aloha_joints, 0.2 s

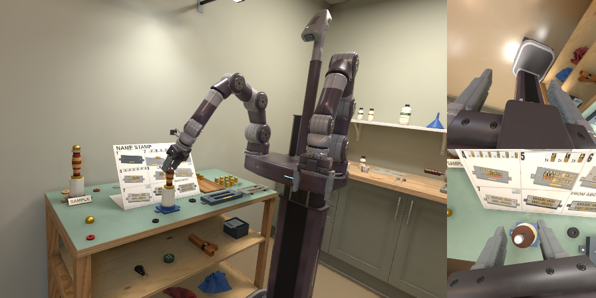R joints 6 15 39 91 -56 36 -65, 461 -344 1060, 13 -51 -85, -97 -25 1, 51. L joints 11 -9 24 133 0 33 0, 275 232 1102, -1 0 -100, 20 -98 0, 94. Torso joints 812. Base. Camera 1058 599 1363, -69 -70 -18, -72 68 10
[0.196, -0.163, 0.416, 2.329, -0.007, 0.569, 0.007, 1.00, 0.113, 0.261, 0.688, 1.585, -0.973, 0.636, -1.129, 0.54, 0.812, 0.000, 0.000, 0.000]

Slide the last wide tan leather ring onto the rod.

[0.197, -0.163, 0.416, 2.330, -0.006, 0.569, 0.006, 1.00, 0.083, 0.216, 0.656, 1.622, -0.922, 0.673, -1.164, 0.54, 0.812, 0.000, 0.000, 0.000]
